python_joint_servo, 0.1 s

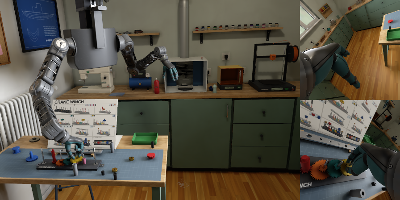R joints 32 38 -28 49 82 -91 -117, 489 -396 58, 0 2 -100, -27 96 2, 12, tips 15 33 123, 23 60 125, 6 61 124, -10 43 56. L joints -39 28 50 144 56 -81 -1, 303 439 309, 0 0 -100, -100 0 0, 96, tips 15 12 123, 21 -106 124, 4 -106 125, -13 -107 122. Torso joints 524. Base. Camera 1612 -774 660, -76 59 -28, 63 78 -5
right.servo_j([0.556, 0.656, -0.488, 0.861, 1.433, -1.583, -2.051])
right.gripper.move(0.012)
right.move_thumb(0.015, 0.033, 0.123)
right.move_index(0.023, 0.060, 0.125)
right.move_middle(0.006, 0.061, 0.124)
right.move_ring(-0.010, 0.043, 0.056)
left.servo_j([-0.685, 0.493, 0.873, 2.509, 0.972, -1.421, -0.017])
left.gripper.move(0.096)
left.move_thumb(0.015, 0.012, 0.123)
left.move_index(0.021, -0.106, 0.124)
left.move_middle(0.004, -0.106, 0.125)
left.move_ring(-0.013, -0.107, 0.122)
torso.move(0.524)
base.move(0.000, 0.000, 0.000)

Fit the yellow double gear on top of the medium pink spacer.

right.servo_j([0.554, 0.659, -0.487, 0.868, 1.433, -1.585, -2.046])
right.gripper.move(0.000)
right.move_thumb(0.016, 0.039, 0.122)
right.move_index(0.023, 0.057, 0.124)
right.move_middle(0.006, 0.058, 0.123)
